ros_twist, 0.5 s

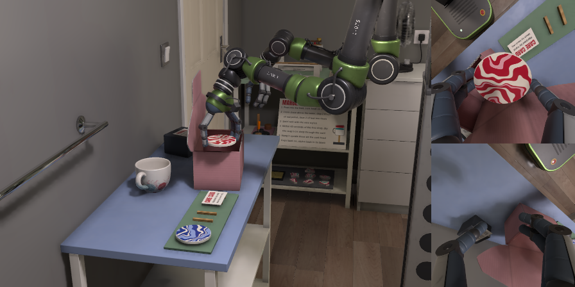R 496 -224 205, 22 22 -95, -71 71 0, 54, tips 0 -36 146, 12 35 146, -12 35 146. L 511 124 175, 0 1 -100, 61 79 1, 89, tips 0 53 146, 12 -53 147, -12 -53 147. Base. Camera 29 1607 702, 30 -90 -33, -95 -31 -2

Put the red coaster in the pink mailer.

right_twist: {linear: {x: 0.000, y: -0.002, z: 0.000}, angular: {x: 0.00, y: 0.00, z: 0.00}}
right_gripper: {position: 0.054}
right_thumb: {thumb_x: 0.000, thumb_y: 0.000, thumb_z: 0.000}
right_index: {index_x: 0.000, index_y: 0.000, index_z: 0.000}
right_middle: {middle_x: 0.000, middle_y: 0.000, middle_z: 0.000}
left_twist: {linear: {x: 0.067, y: -0.172, z: -0.014}, angular: {x: 0.01, y: 0.00, z: 0.01}}
left_gripper: {position: 0.074}
left_thumb: {thumb_x: 0.000, thumb_y: 0.000, thumb_z: 0.000}
left_index: {index_x: 0.000, index_y: 0.000, index_z: 0.000}
left_middle: {middle_x: 0.000, middle_y: 0.000, middle_z: 0.000}
cmd_vel: {linear: {x: 0.000, y: 0.000}, angular: {z: 0.000}}
